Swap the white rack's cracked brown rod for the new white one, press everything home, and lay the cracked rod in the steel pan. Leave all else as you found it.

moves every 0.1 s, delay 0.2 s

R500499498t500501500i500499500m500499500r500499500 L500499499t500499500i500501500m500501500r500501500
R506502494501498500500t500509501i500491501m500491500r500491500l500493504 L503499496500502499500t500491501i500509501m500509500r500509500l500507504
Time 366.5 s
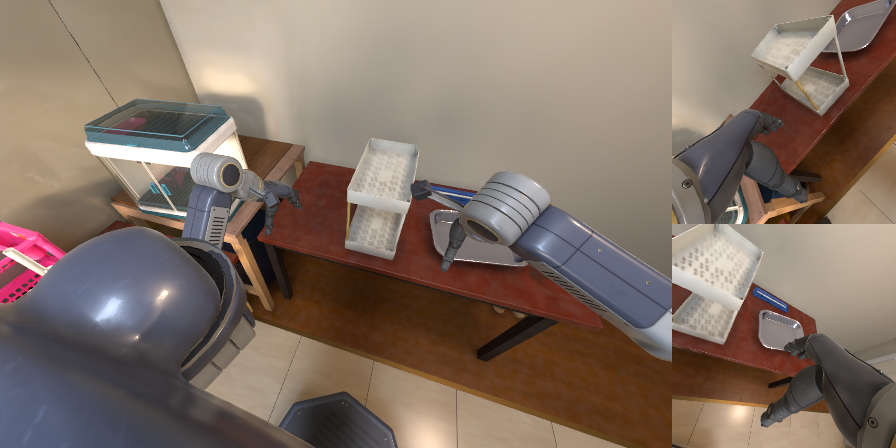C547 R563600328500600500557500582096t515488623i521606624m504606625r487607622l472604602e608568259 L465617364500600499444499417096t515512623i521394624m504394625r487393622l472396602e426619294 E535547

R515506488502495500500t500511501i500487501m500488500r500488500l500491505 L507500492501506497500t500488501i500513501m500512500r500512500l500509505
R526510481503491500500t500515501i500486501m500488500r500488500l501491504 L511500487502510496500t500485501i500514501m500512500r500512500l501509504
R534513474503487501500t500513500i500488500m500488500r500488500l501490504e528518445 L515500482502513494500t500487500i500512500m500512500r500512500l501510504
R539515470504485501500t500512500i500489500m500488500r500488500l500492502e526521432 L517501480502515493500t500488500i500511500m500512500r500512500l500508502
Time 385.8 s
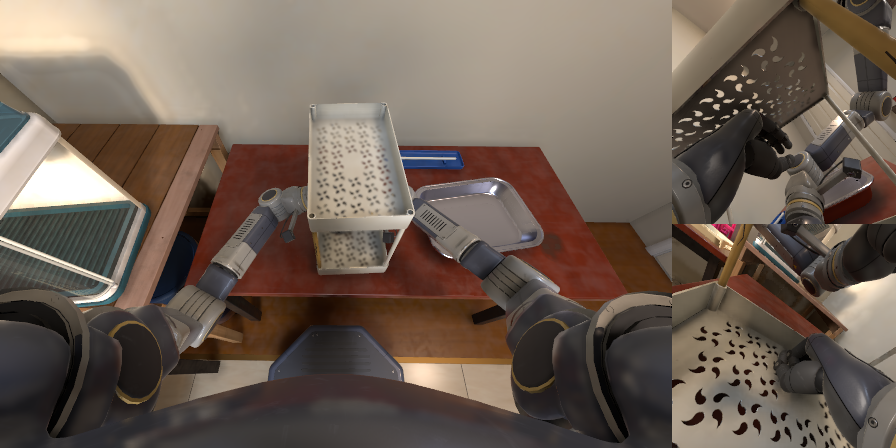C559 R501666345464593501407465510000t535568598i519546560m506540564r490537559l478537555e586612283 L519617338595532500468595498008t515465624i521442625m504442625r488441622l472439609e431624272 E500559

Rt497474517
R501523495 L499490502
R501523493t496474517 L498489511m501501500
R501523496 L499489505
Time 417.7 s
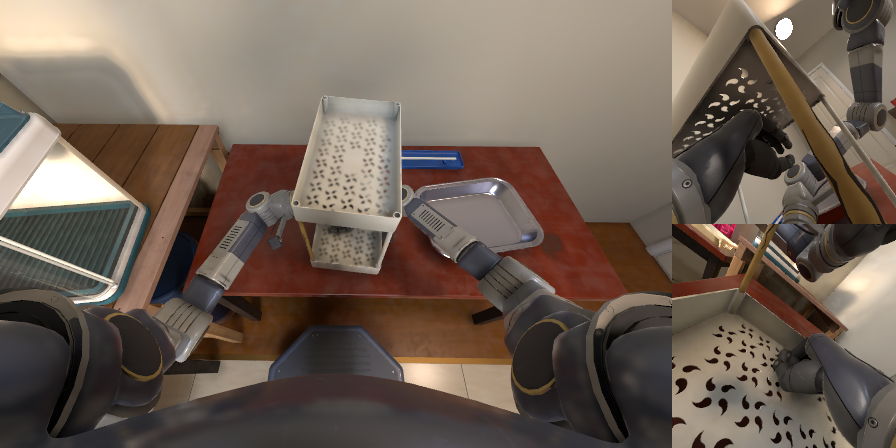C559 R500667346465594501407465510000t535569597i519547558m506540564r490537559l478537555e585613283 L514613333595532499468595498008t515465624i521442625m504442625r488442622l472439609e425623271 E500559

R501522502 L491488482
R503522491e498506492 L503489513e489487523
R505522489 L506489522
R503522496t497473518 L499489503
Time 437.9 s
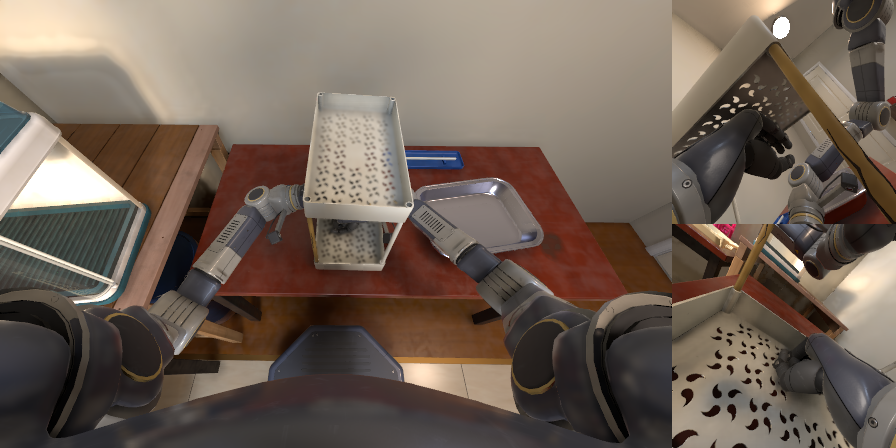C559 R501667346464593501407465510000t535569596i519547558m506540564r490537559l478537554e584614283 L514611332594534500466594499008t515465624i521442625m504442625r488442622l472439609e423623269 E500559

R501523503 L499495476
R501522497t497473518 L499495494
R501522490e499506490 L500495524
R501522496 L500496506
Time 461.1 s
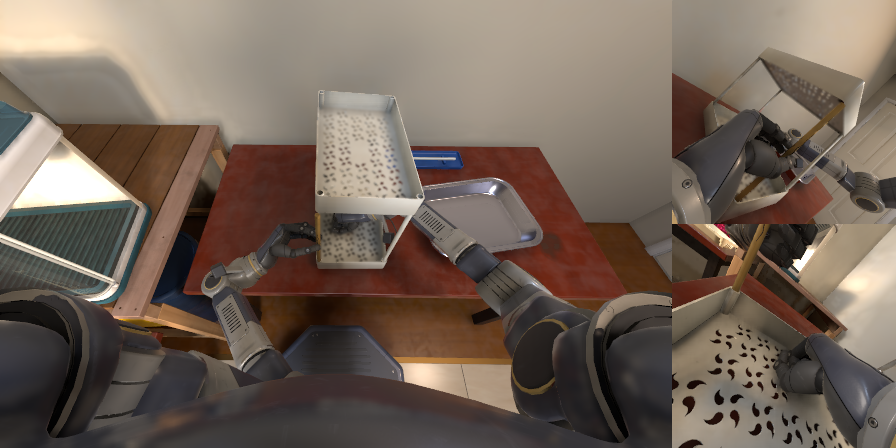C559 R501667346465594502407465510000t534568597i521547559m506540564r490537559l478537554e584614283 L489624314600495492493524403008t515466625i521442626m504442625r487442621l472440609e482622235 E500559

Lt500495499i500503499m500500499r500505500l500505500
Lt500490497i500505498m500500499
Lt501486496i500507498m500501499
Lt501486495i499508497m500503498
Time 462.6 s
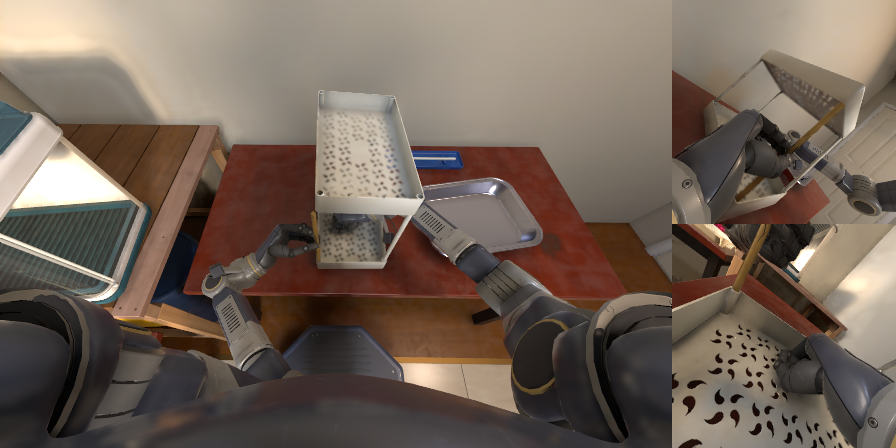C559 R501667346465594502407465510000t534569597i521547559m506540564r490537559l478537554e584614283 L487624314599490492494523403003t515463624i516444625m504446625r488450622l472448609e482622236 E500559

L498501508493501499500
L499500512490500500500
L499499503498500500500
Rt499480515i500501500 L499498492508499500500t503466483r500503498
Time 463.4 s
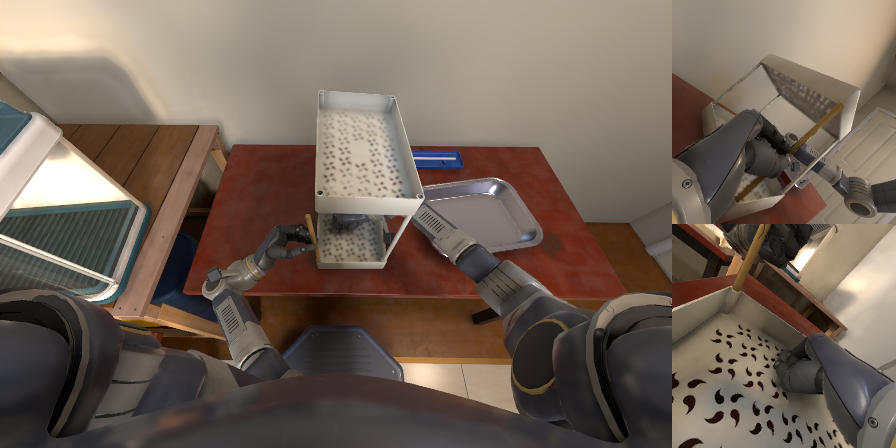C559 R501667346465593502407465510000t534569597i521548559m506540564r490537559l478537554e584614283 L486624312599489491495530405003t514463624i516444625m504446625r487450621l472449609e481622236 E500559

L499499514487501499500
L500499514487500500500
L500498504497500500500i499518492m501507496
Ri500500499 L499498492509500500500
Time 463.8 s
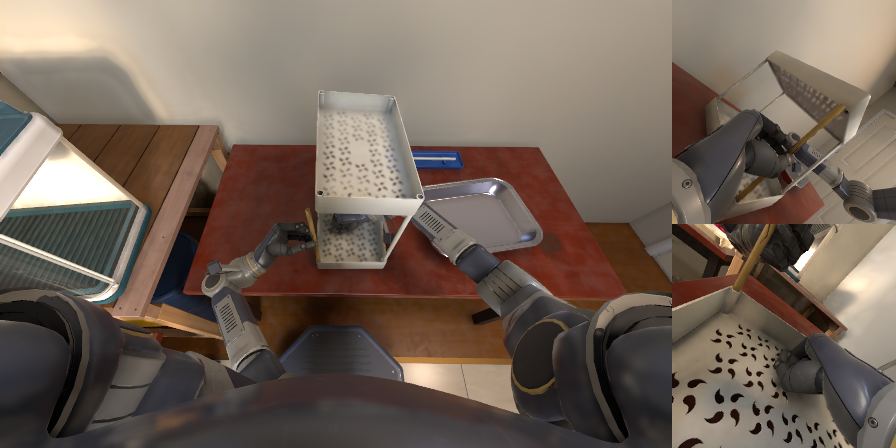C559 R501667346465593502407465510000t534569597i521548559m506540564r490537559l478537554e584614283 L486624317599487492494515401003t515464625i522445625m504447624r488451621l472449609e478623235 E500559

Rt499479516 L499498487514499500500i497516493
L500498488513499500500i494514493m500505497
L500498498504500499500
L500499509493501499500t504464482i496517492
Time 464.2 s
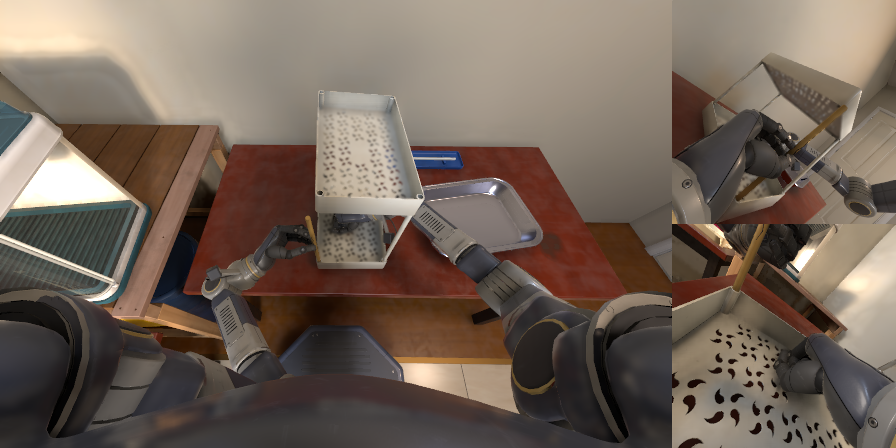C559 R501667346465593502407465510000t534569597i521547559m506540564r490537559l478537554e584614283 L486624312599489491495529404003t515464625i523445625m504448624r488451621l472449609e480623234 E500559

L499500515487501500500i499519492m501507497
L499500514487500500500
L500500503497500500500t506466483i502520491
Rt499478515 L500498492508499500500
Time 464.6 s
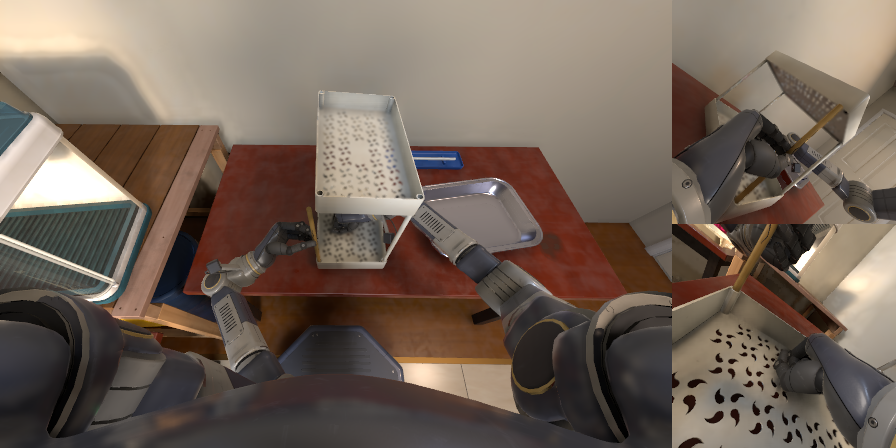C559 R501667346465593502407465510000t534569597i521547559m506540564r490537559l478537554e584614283 L486624317599487492494515401003t513463624i520444625m504447624r488451621l472449609e478624235 E500559

L500499487514499500500
L500500487513500500500
L500500498502500500500
L500500510491501500500e500501503
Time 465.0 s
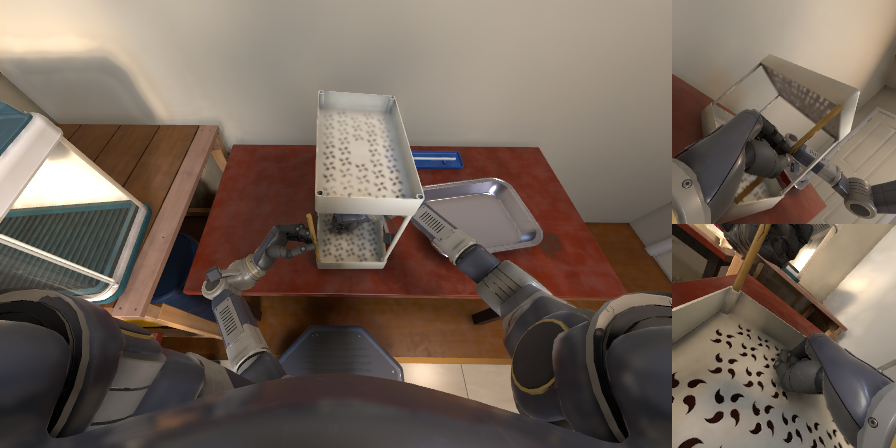C559 R501667346464593502407464510000t534569597i521547559m506540564r490537559l478537554e584614283 L486623312599488491495530405002t513463624i516445625m504447624r488451621l472449609e479623234 E500559

L499500515486501500500
L499500514487501499500t507466483i503520491
L500500503497500499500
L499499493507499500500
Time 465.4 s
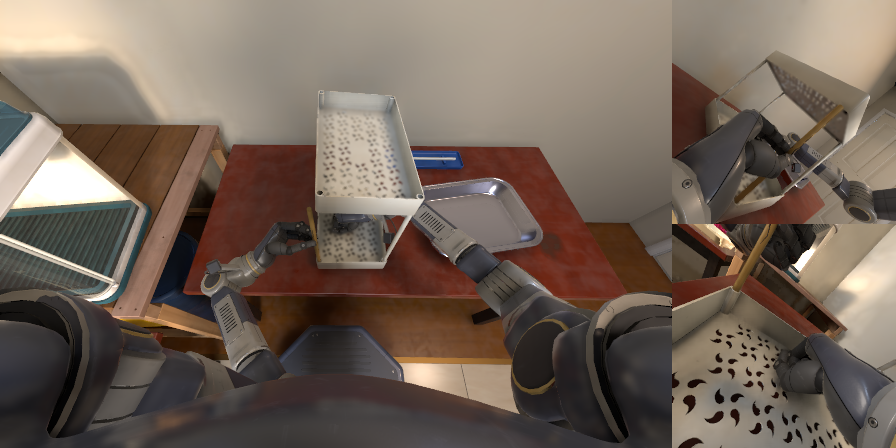C559 R501667346464593502407464510000t534569597i521547559m506540564r490537559l478537554e584614283 L486623317599487492494515401002t513463624i518445625m504447624r488451621l472449609e478624235 E500559

L499498493508499500500i498516493m501506497r500502499
hold
hold
hold
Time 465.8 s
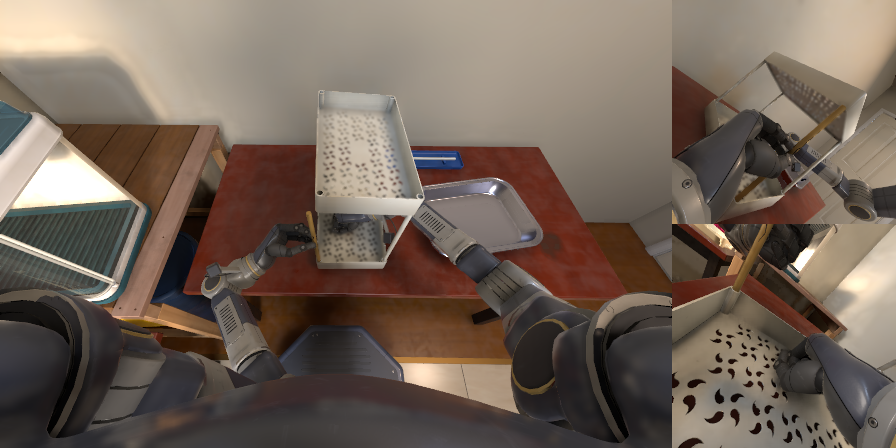C559 R501667346465593502407465510000t534569597i521547559m506540564r490537559l478537554e584614283 L486623314599487492495522403002t515464625i522445625m505447624r488451621l472449609e479623234 E500559

Rt499477516 L500498507494501500500
L500498512490501500500
L500498503498500500500
Rt498477516 L499497491509499499500
L499497486514499499500
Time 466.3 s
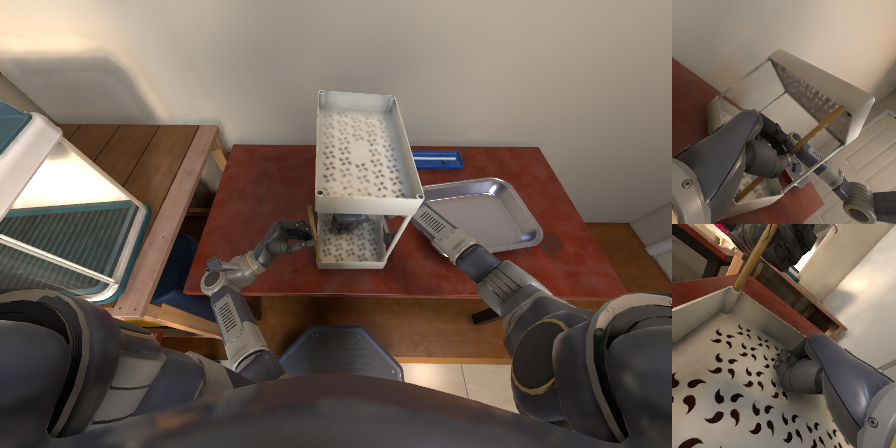C559 R501667346465593502407465510000t534569597i521547559m506540564r490537559l478537554e584614283 L486623317599487492494514401003t515464625i522445625m505447624r488451621l472449609e478623234 E500559

L500498487513500500500
Ri500500501 L500496498503500500500
Ri500500501 L500496510492501499500
L500497515487501499500t505465482i498518492m500507496r501503499
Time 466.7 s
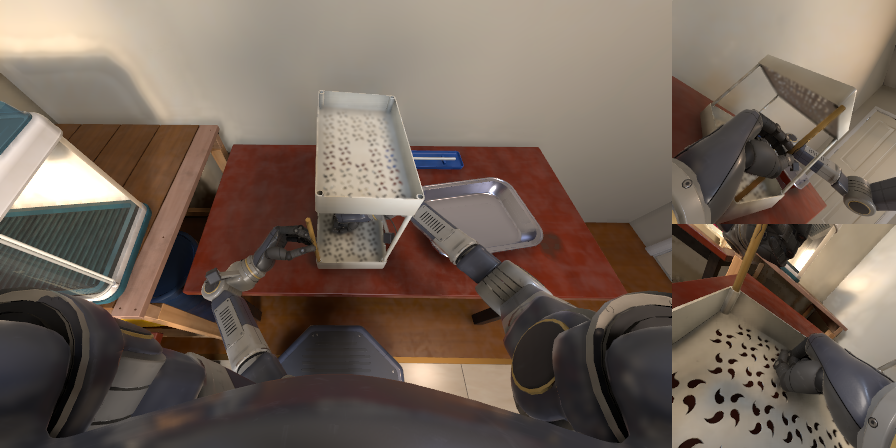C559 R501667346464593502407465510000t534569597i521547559m506540564r490537559l478537554e584614283 L486623312599489491495530405002t514464624i522445625m505447624r488451621l472449609e479623234 E500559

L499497514488500500500
L499499504498500500500t504473486i496514494m500506497r500502499l500499500
L499504492508499500500t503485492i495508496
Rt499476516 L499504487512499500500t503490495i496508496e509497501
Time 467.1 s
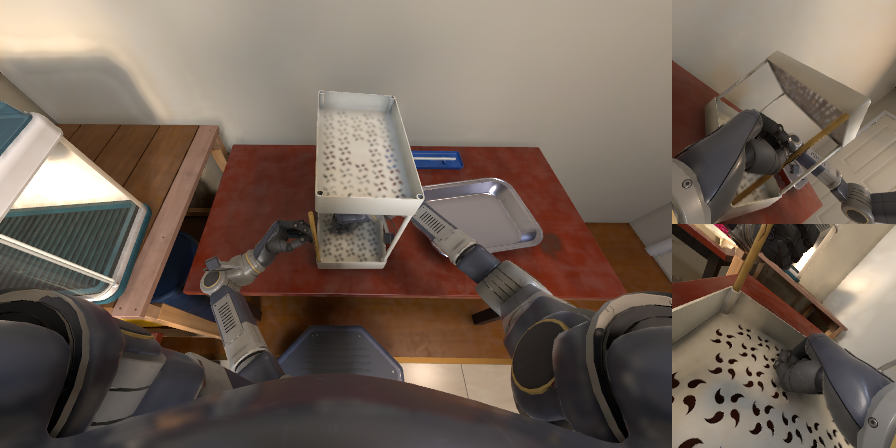C559 R501667346465593502407465510000t534569597i521547559m506540564r490537559l478537554e584614283 L486622317599487492494515401000t516442615i524455621m504450623r488454620l472449609e477624234 E500559

L500503492508500500500i498511495m501506498l500499500
L500502498503500500500t504492495i498510495l500502500
Lt504496498i499507497m501505498r500499501
Lt503501501i499504499m501503499
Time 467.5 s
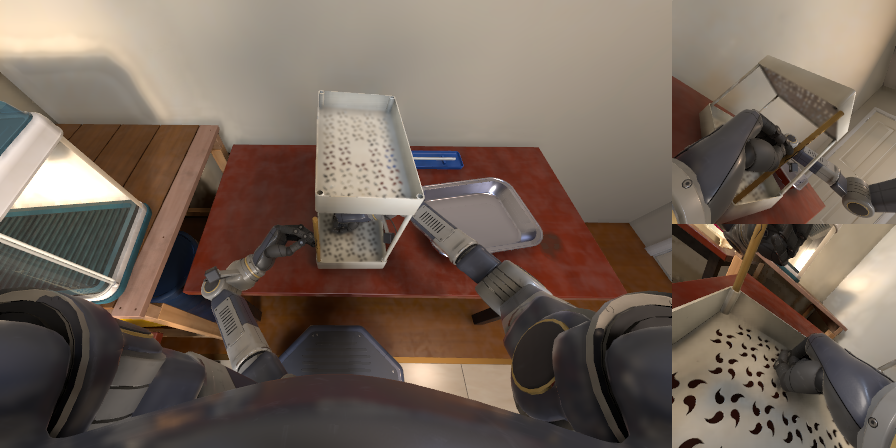C559 R501667346464593502407464510000t534569597i521547559m506540564r490537559l478537554e584614283 L486623313599488491495528404000t514441616i521453623m504449624r488454619l472447609e480623235 E500559

R500501501500500500500 Lt502509505i500499500m500501500r500498501
Lt501517508i501495500m500498501r500498501
R500505501i500499500 Lt500516508i501496501m500499501r500497501l500498500
Rt498486507i500499500 Lt499516507i501496502
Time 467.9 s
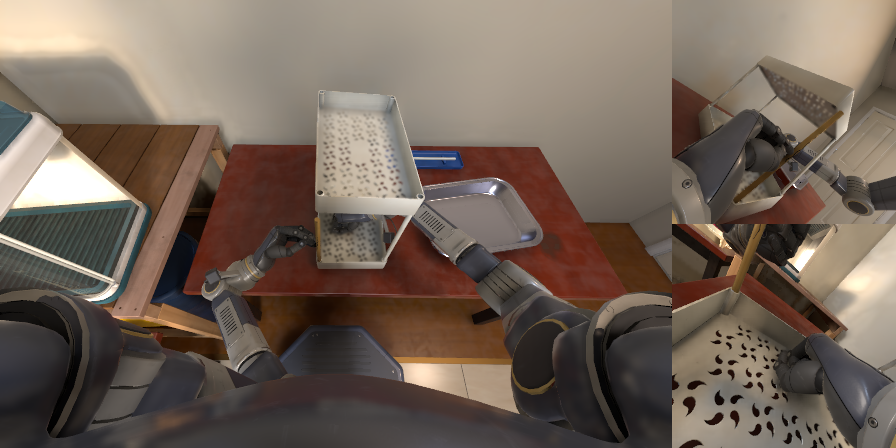C559 R501665346465593500407465510000t534559605i521547560m506540564r490537559l478537554e584613283 L486623312599488491495528404000t514442617i521452623m503449624r488452621l472450609e480623234 E500559

Rt498488506i500499501 Lt499516506i501496503l500498500
Rt499490505i500499501 Li501498502
R502510499t499492505i500498501 Lt498516505i502498502m500499501r500499500l500499500
R502513498t499493505i500498501 L499500500t497521506i503492503m500493502r499494501l499494500
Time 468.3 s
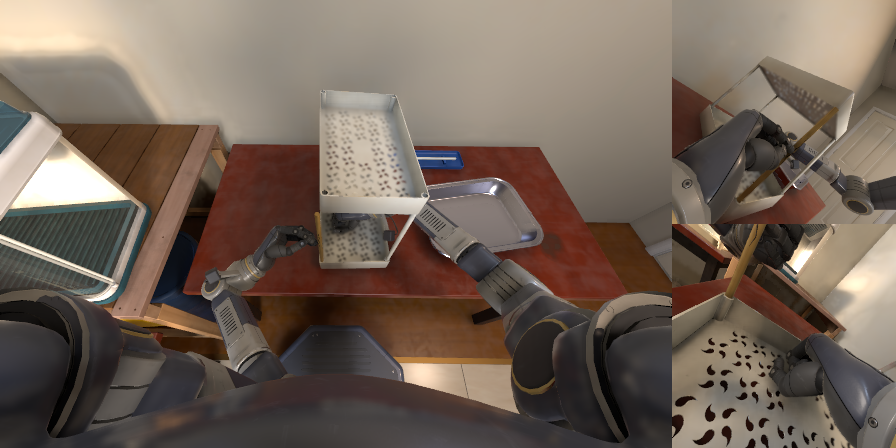C559 R501665346464593501407464511000t534557605i521546560m506540564r490537559l478537554e584614283 L486623312599488491495528404000t514442617i523450624m503449625r488450621l472448609e480623234 E500559

R502516498t499494504i500498502 Lt497529506i502484503m499484503r499486501l498487501
R502518498t498494504i500498502 L498501500t497531506i502479503m498482502r500482501l500486500
R501520497t498494504i500498502 L497501501t497528504i502485501m499488501r500488499
Rt498493506 L494501501t500511501i501491500m501493499r500493499l501493499
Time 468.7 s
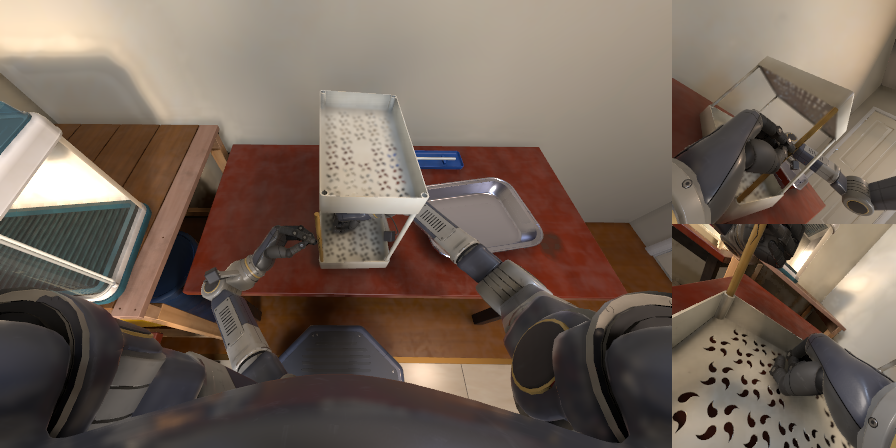C559 R502666347464593501407464511000t534562602i521544562m506540564r490537559l478537554e584614283 L486623312599488491495528404004t513460622i525441627m503441627r487440622l471438610e479623234 E500559

Rt498493507 L493502501i499497499l501495500
Rt498493508 L495502502t502501500i498499499r500499500
Rt498494507 Lt502500500i498501499
L499500501i497501499m500500499
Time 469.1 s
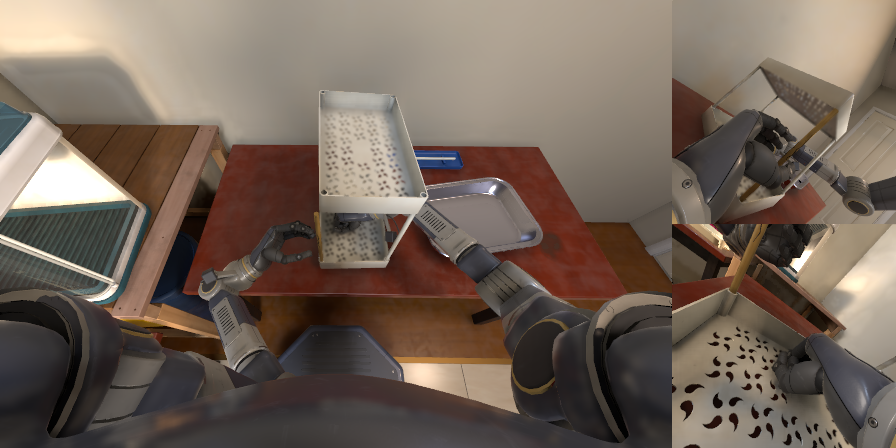C559 R502666347464593501407464511000t534567598i521542563m506540564r490537559l478537554e583614283 L484623313599488491495528404032t512477623i526429627m503431626r487430621l472429609e478624235 E500559

hold
Lt501499501
Rt497494507 Li499500500
hold
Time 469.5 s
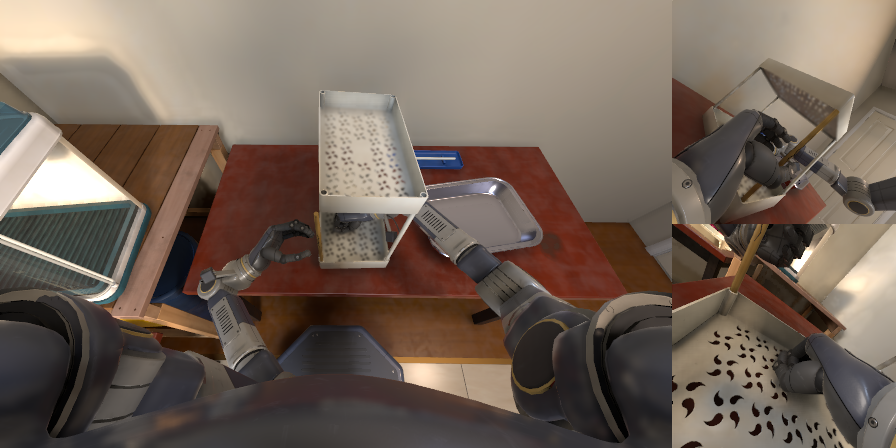C559 R502666346464593501407464510000t534568598i521543563m506540564r490537559l478537554e583614282 L483623313599488491495528404031t514477624i522430626m503430625r487430621l473428610e478624235 E500559

Lt501499500m501500500
hold
hold
Rt498492507
L501502501499500501500t500498500i499503499r500503500l500504500
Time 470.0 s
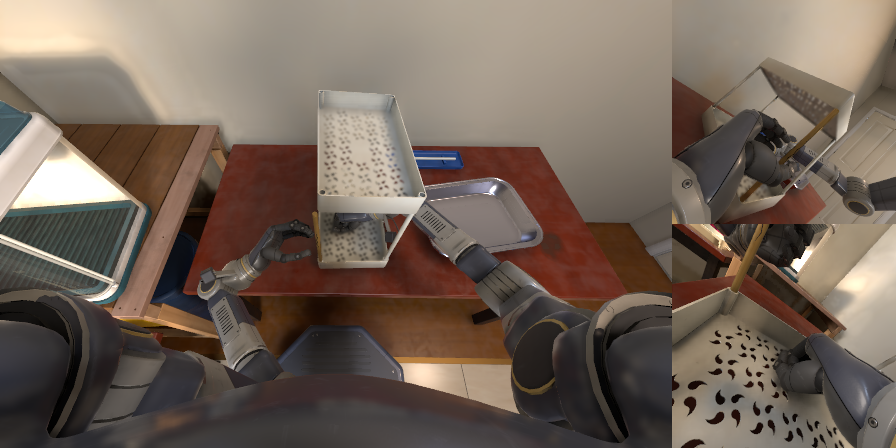C559 R502667346464593501407464511000t534569598i521543563m506540564r490537559l478537554e583614282 L483623313599488491495528404030t515476624i522430626m504430625r487430621l473428610e478624235 E500559

L504504503498499503500t501488497i499508498m500503499
L508504503498498504500t500498500i500502500m500501500
Rt498492508 L513502501499499503500t501488497i500507499m500504499
L512500500t500504502i500498501m500501501
Rt497491508 L506500500t500496499i500503499m500502499
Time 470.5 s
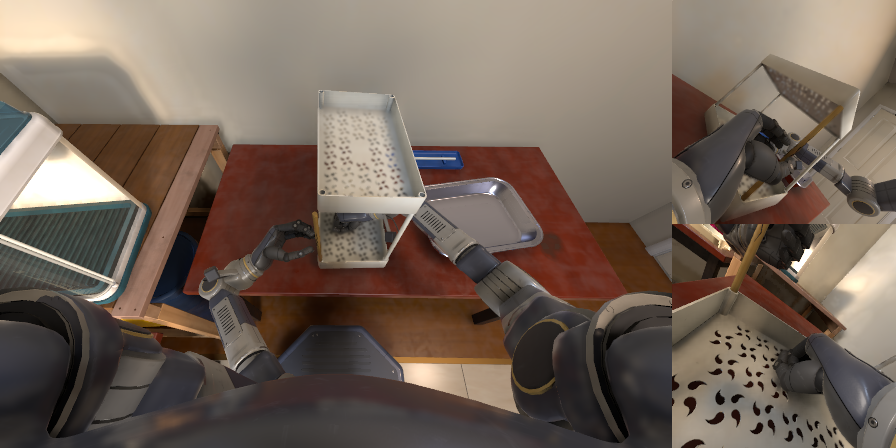C559 R502667346464593501407464511000t534569597i521543563m506540564r490537559l478537554e583614282 L486624313599492493495526403021t515469623i521435625m504432625r487433621l473432610e480622234 E500559

Lt499506502i500497501m500500501
hold
L499500501499500500500
Lt500502500i500499500
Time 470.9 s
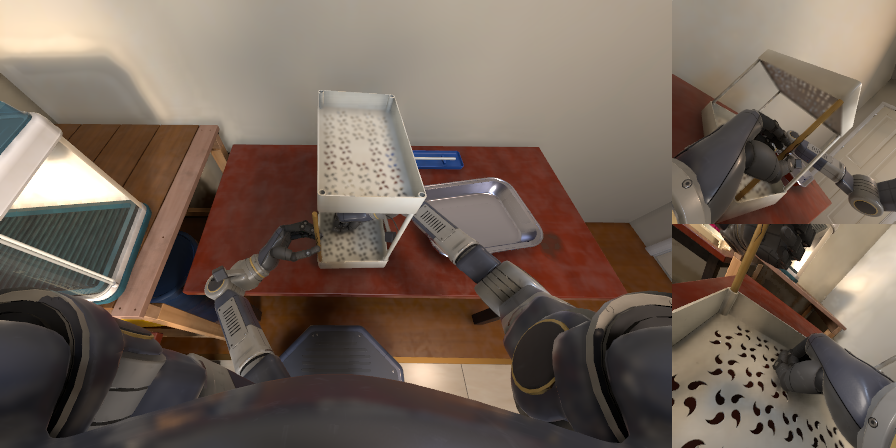C559 R502667346464593501407464511000t534569598i521543563m506540564r490537559l478537554e583614282 L489624313599492492495526404019t515469624i521436625m504434625r487433621l473432610e481622233 E500559

hold
Rt498490508 Lt500494500i500506500m500506500r500505500l500505500
Lt500495500i500505500
L500500500i500506500m500506500r500505500l500506500
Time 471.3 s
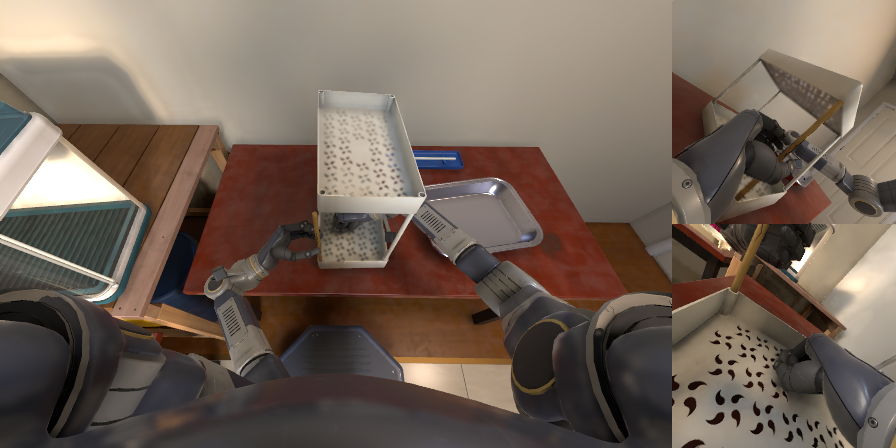C559 R502667346464593501407464511000t534569598i521543563m506540564r490537559l478537554e583614282 L489624313599492492495525403021t515471624i521436626m504435626r487434622l473433610e481622233 E500559

Lt500496500i500506500m500506500r500505500l500506500
Lt500496500i500506500m500506500r500505500l500506500
Rt498490509 Lt500496500m500506499r500505500l500506500
Lt500501500i500501499m500506499r500505500l500506500
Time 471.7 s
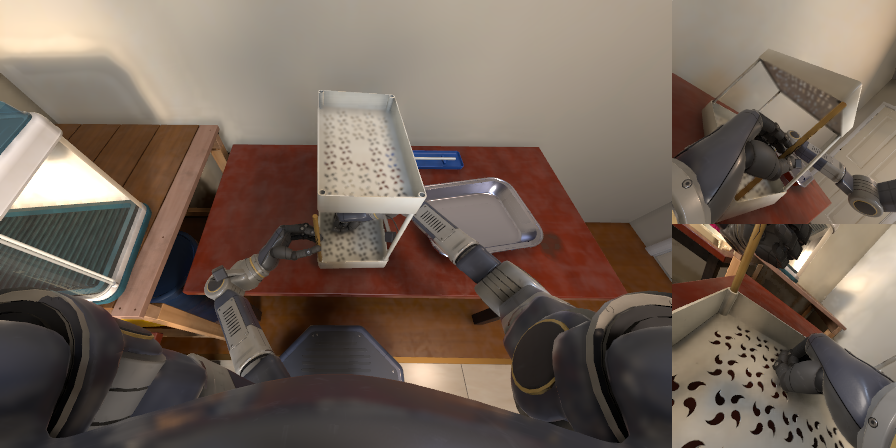C559 R502667346464593501407464511000t534568597i521543563m506540564r490537559l478537554e583614282 L489624313599492493495525403008t515466625i521442626m504443626r487441622l473441610e481622233 E500559

Lt501495498i500505498m500501499r500508500l500506500
Lt501490497i500507498
Lt501485496i499508498m500501499
Lt501487496m500502499
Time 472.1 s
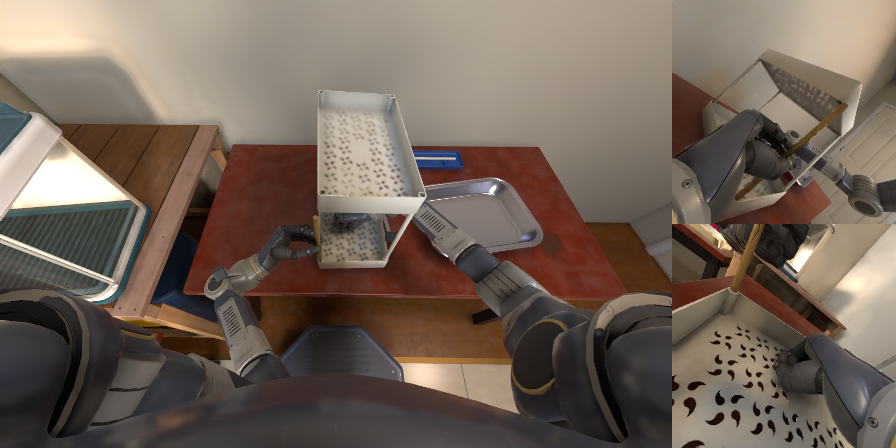C559 R502667346464593501407464511000t534568598i521543563m506540564r490537559l478537554e583614282 L489624313599492493495525403007t515466624i521443626m504446625r487449622l472448610e481622233 E500559

Li499509497m500503499r501503499
hold
hold
Rt498489509
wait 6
L499500500t500493498i500505498m500501499r500502499
Lt500499500i500501500m500501500r500501500
Lt500501500i500498500m500499500r500498500l500498500
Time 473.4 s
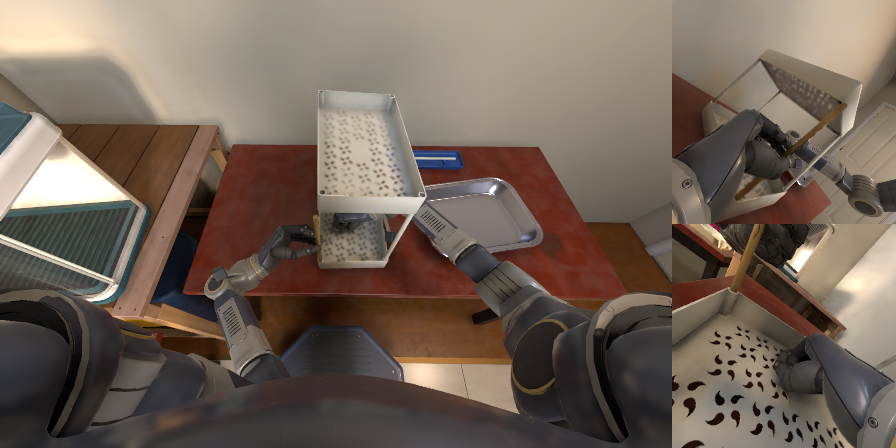C559 R502667346464593501407464511000t534568598i521543563m506540564r490537559l478537554e583614282 L489624313599492493495525403006t515465624i521443626m504446625r487450622l473449610e481622233 E500559

Lt500502500i500497500m500497500r500497500l500497500
Lt500503500i500496500m500496500r500496500l500495500
Lt500505500i500493500m500493500r500492500l500493500
Lt500502500i500496499m500494500r500489500l500491500
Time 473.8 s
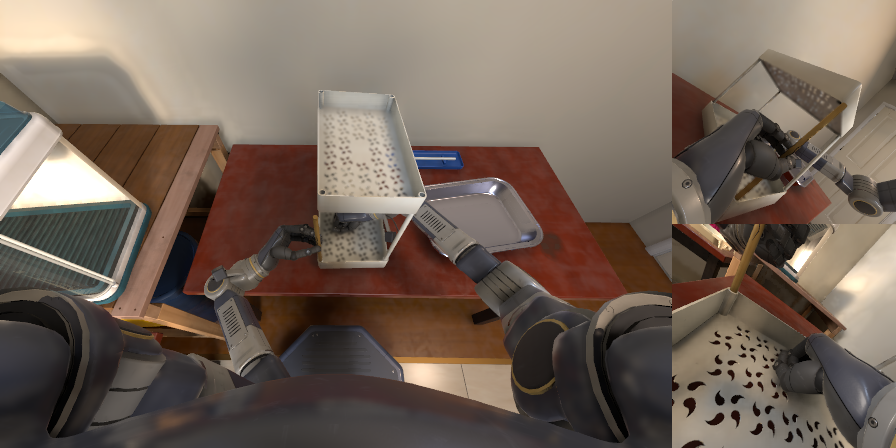C559 R502667346464593501407464511000t534568598i521543563m506540564r490537559l478537554e583614282 L489624313599492493495525403011t515468625i521440626m504443625r487447622l473446610e481622233 E500559

Lr500492499l501494500
Lt500499500i500501500l500494500
Lt500499500i500501500
hold
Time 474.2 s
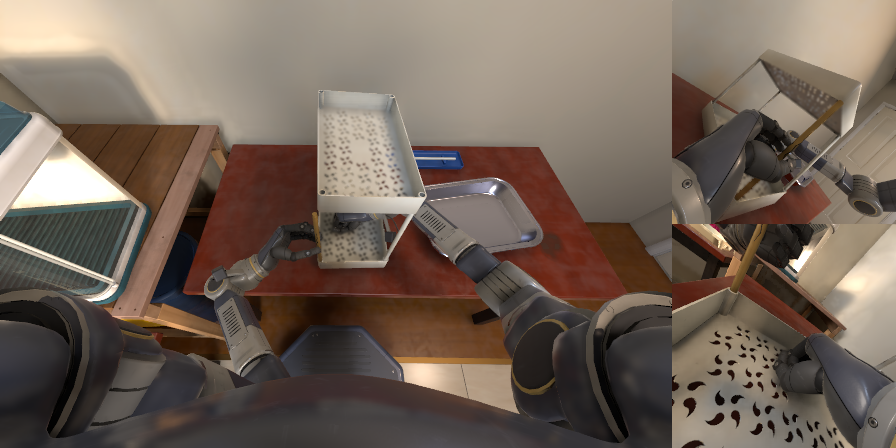C559 R502667346464593501407464511000t534568598i521543563m506540564r490537559l478537554e583614282 L489624313599492492495525403018t515470625i521436625m504437625r487437621l473437610e481622233 E500559

Rt498488509 L500500501
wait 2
Lt500495500i500503500m500503500r500503500l500504500
Lt500494500i500505500m500505500r500504500l500506500
Lt500494500i500505500m500505500r500504500l500506500
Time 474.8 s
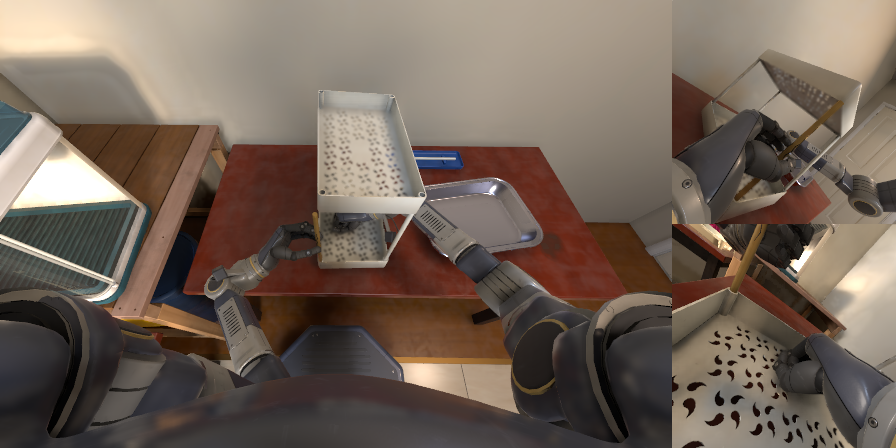C559 R502666346464593501407464511000t534568598i521543563m506540564r490537559l478537554e583614283 L489624313599492492495525403016t515469625i521438625m504438625r487437621l473435610e481622233 E500559

Lt500494500i500506500m500505500r500504500l500506500
Rt498489509 Lt500499500i500501500m500505500r500504500l500506500
Li500500499m500505500r500505500l500506500
Lm500503500r500505500
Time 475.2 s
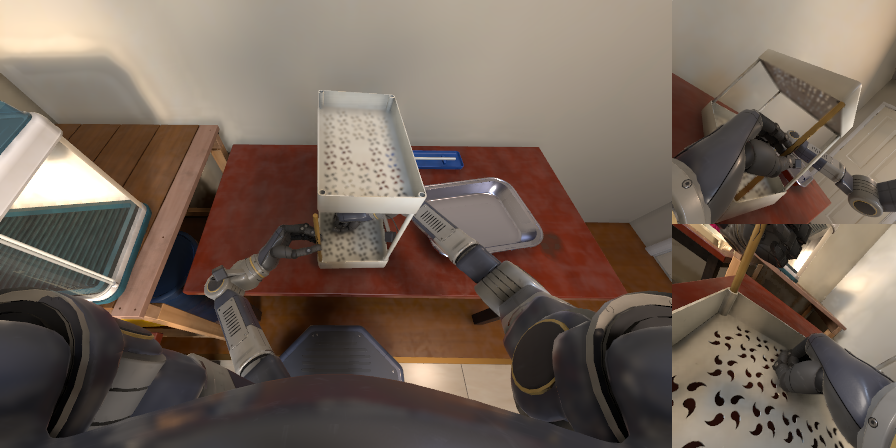C559 R502666346464593501407464511000t534568598i521543563m506540564r490537559l478537554e583614283 L489624313599492493495525403007t515465626i521441626m504444626r487443621l472444610e481622233 E500559

Lt500490497i500506498m500500499r500506500
Lt501485496i499508499m500501499
Lt501483495i499509498m500503498
Li499509497r501502499
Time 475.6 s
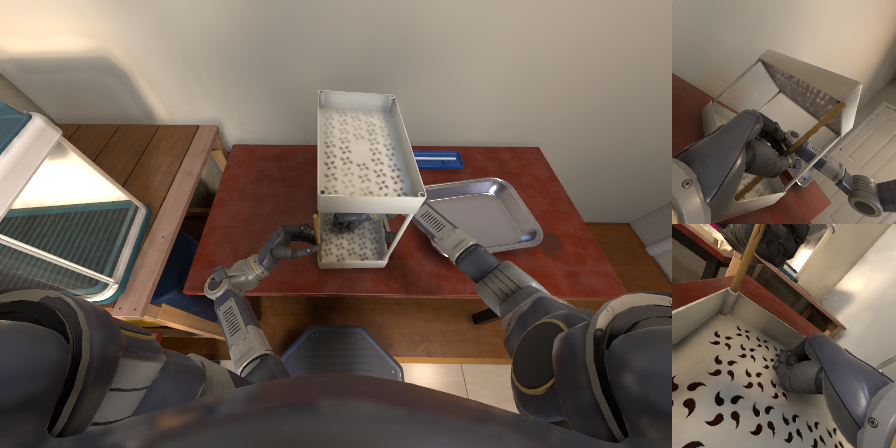C559 R502666346464593501407464511000t534568598i521543563m506540564r490537559l478537554e583614283 L489624313599492493495525403006t515464625i521442626m504445626r487449622l472447610e481622233 E500559

Li500510497r501503499
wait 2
Lt500492498i499505498m500502499r500501499
Lt500499500i499500500m500501500r500500499
Rt498490509 Lt500501500i500498500m500498500r500498500l500498500
Lt500502500i500497500m500497500r500497500l500497500
Lt500503500i500496500m500496500r500496500l500495500
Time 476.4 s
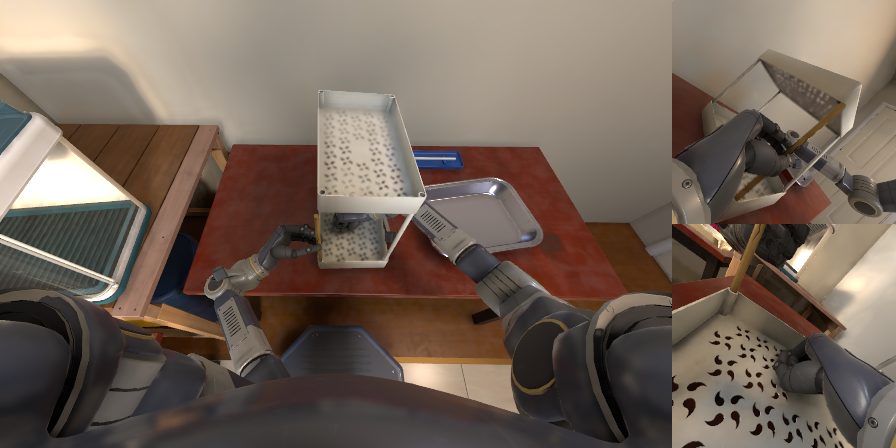C559 R502666346464593501407464511000t534568598i521543563m506540564r490537559l478537554e583614283 L489624313599492493495525403008t515465626i521441626m504444626r487448622l473447610e481622233 E500559

Lt500506499i500494499m500494500r500492500l500493500
Lt500504499i500497499r500492500l499490500
Lt500502499i500500499r500493500l500492500
hold
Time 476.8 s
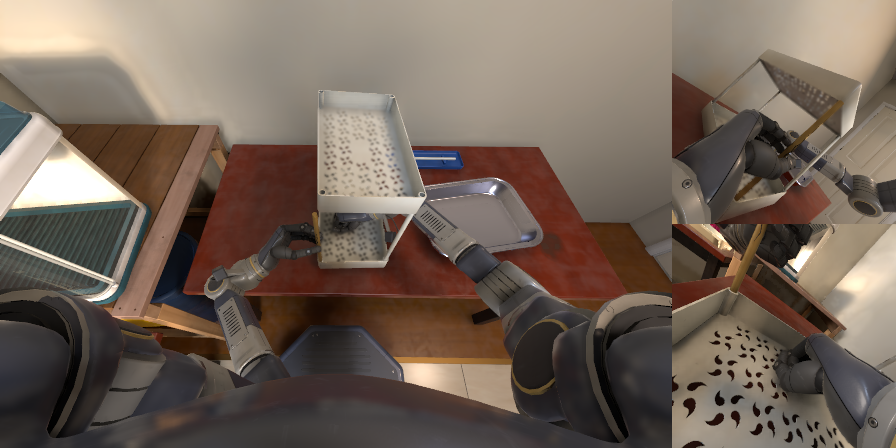C559 R502666346464593501407464511000t534568598i521543563m506540564r490537559l478537554e583614282 L489624313599492493495525403018t515470625i521436625m504438626r487440622l472439610e481622233 E500559

Lt500499500
L500501500
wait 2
L500500501
hold
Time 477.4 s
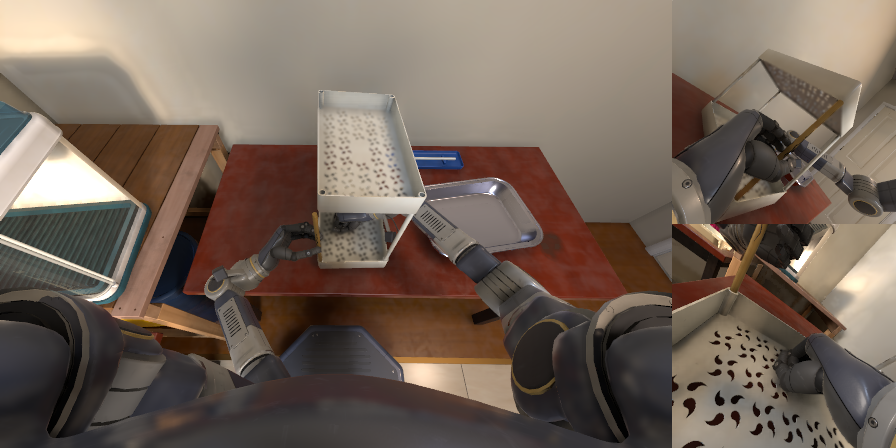C559 R502666346464593501407464511000t534568598i521543563m506540564r490537559l478537554e583614282 L489624313599492492495525403017t515469625i521437625m504437626r487437622l473434610e481622233 E500559

hold
Lt500496500i500503500m500504500r500504500l500504500
Lt500494500i500504500m500506500r500505500l500506500
Lt500494500i500504501m500506500r500505500l500506500
Rt497490509 Lt500495499i500505500m500506499r500505500l500506499
Lt500499500i500501500m500506500r500505500l500506500
Lt500499499i500502499m500503499r500506500l500506500
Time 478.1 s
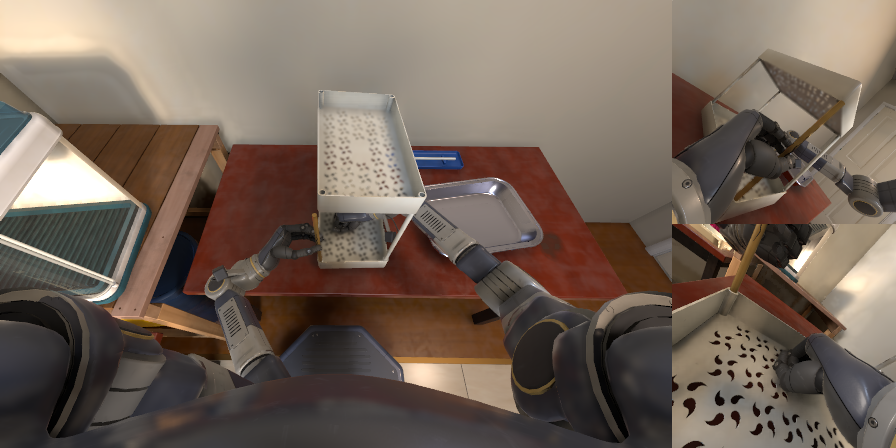C559 R502666346464593501407464511000t534568598i521543563m506540564r490537559l478537554e583614282 L489624313599492493495525403008t515464625i521440626m504443626r487442622l472440610e481622233 E500559

Lt500494498i500504499m500500499r500505500
Lt501488496i500506498m501500498
Lt501486496i500507498m501502499
Lt501488496r501502499
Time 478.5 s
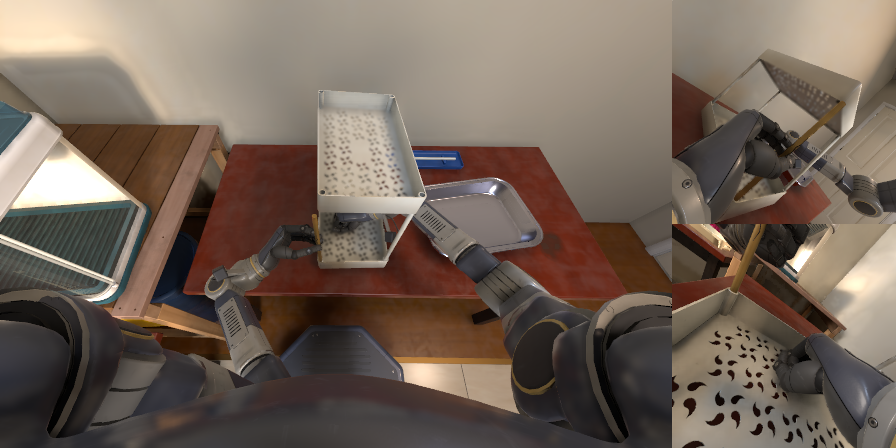C559 R502666346464593501407464511000t534568598i521543563m506540564r490537559l478537554e583614283 L489624313599492493495525403006t515464624i521442626m504445625r487448622l472447610e481622233 E500559

Lm500503499
Lr501503499
Rt498490509 Li499507498
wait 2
R499518497 L499500501500500499500t501485495i500509497m500503498
R500521497 L498501501499500499500t502475489i499514494m500506497r500504498
L497501502498500498500t504467484i499519492m501508496
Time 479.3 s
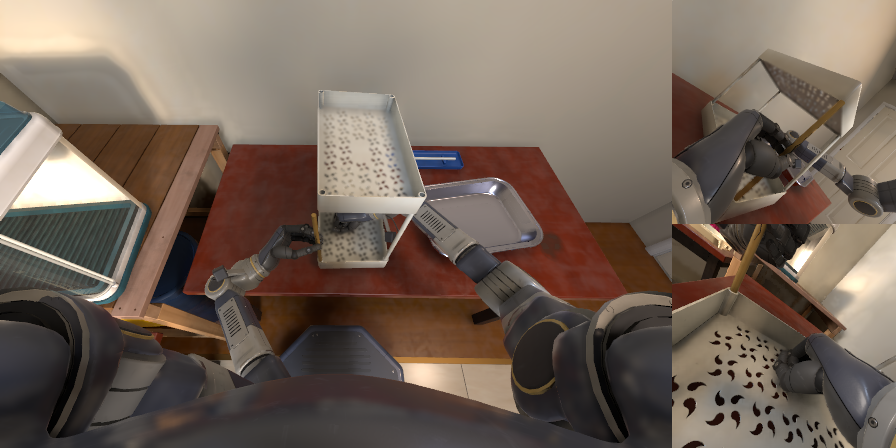C559 R502667346464593501407464511000t534568598i521543563m506540564r490537559l478537554e583614282 L489624313599492493495525403004t516463624i521442626m504445625r488449622l472447609e481622233 E500559

R499521497 L497501503498500497500r501504498
L497501503
L497501503498500498500t503468484m500508496r501505498
Rt497488510 L498500508492500498500r501505497
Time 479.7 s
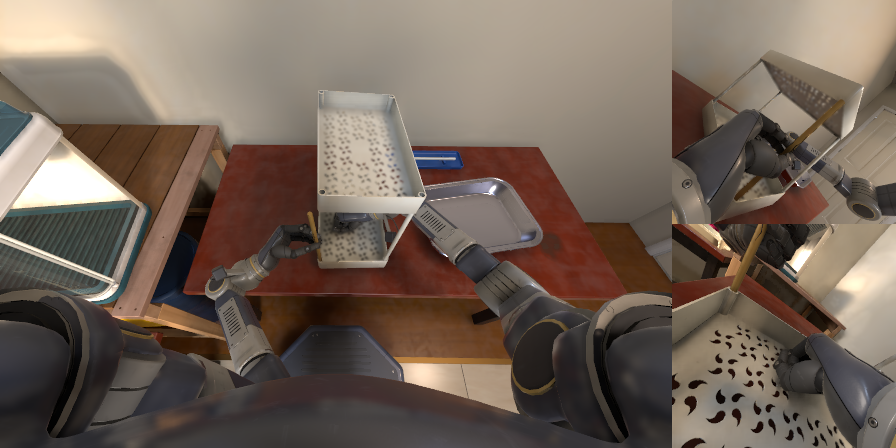C559 R502667347463593501408463511000t534569597i521543563m506540564r490537559l478537554e583614283 L488624314599489493496523403002t516462624i522443626m505446625r488449622l472447609e480622234 E500559

L499499512489500499500
L499498503498501500500
Rt497487510 L499497492509500500500
L500500486514499501500
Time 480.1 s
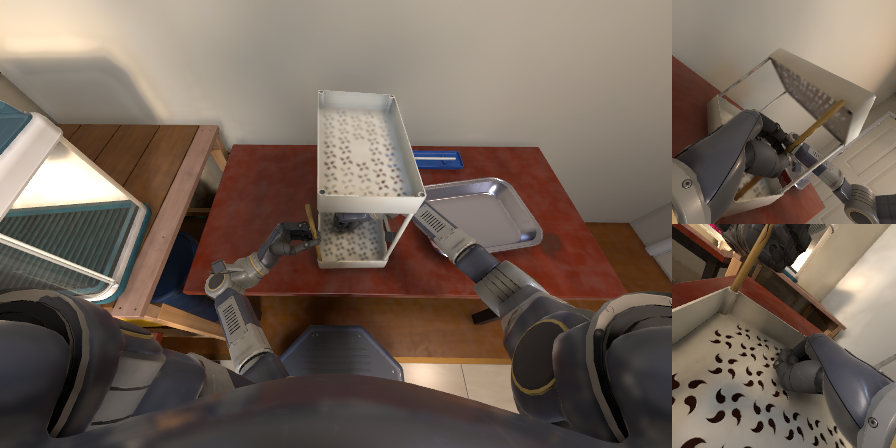C559 R502667347463593500408463511000t534569597i521543563m506540564r490537559l478537554e583614283 L488624317599486494496514401002t517462624i522443626m504446624r488449621l472447609e480623234 E500559

L500501487513500500500
Rt497487511 L499501499503500500500e502499502
L499500511491500500500e500500503
L499501516485501500500e497502502
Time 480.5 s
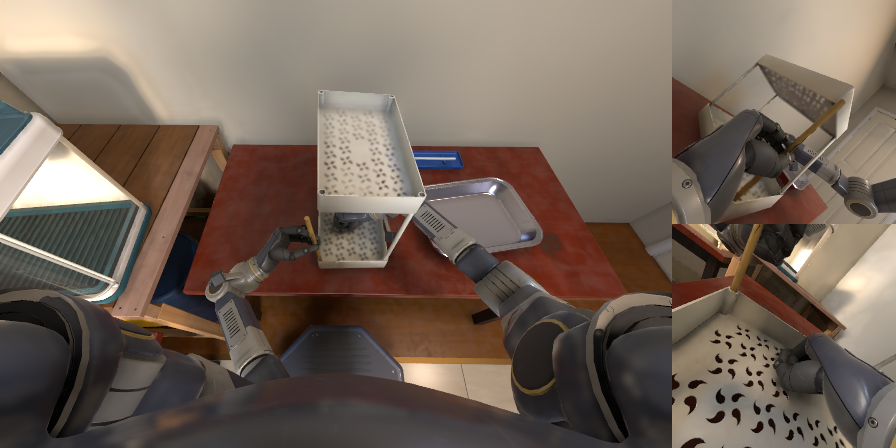C559 R502667347463593501408463511000t534569596i521543563m506540564r490537559l478537554e583614283 L488623312599488492496531405002t517462624i522443626m504446625r488449621l472447609e481622234 E500559

Rt497486511 L499501515486501500500
L499501504497500500500
L499500492509499500500
Rt497485512 L500500486514499500500
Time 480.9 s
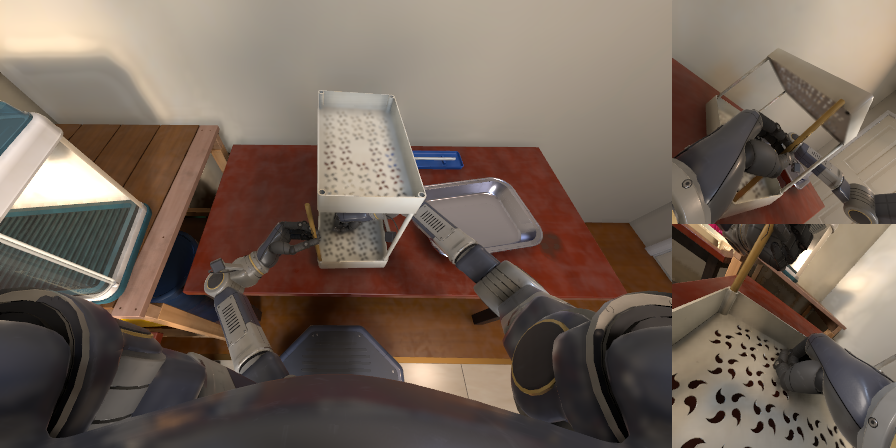C559 R502667347463593500408463511000t534569596i521543563m506540564r490537559l478537554e583614283 L488623317599487493495514401002t517462624i522443626m504446625r488449621l472447609e480623234 E500559

L500501487513500500500
Rt496485512 L500501498503500500500
L499500511491500500500
L499501517485501500500
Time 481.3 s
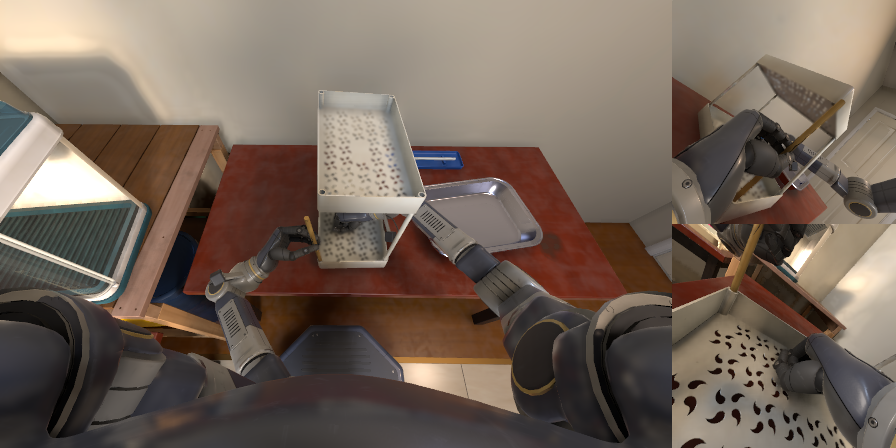C559 R502667347463593500408463511000t534569597i521543563m506540564r490537559l478537554e583614283 L488623312599488492496531405002t517462624i522443626m504446625r488449621l472447609e481622234 E500559

L499502515486501500500
L499501504497500500500
L499500492509499500500
L500500486514499500500
